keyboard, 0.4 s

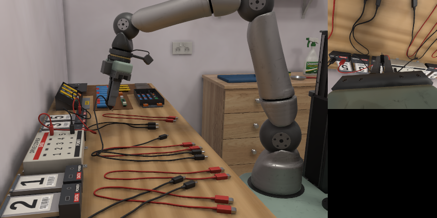R -156 229 978, -22 97 -12, 46 0 -89, 11. Camera 335, 0 25 97, 100 0 0

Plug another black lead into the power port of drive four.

> a49 f5 k6 e8 j13 x11
